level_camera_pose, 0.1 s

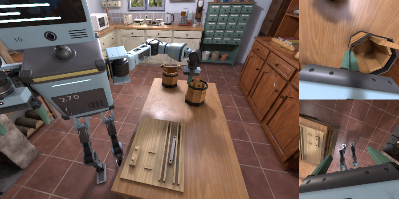R -399 325 301, 0 100 0, -94 0 -34, 110. L 284 543 915, -5 100 2, 99 5 -16, 3. Base. Camera 1510, -1 61 80, 100 2 0
R400581325500600500406500466110 L571636479495600502599505484003 B500500500

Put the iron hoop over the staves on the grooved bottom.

L571636478494600502598507483020
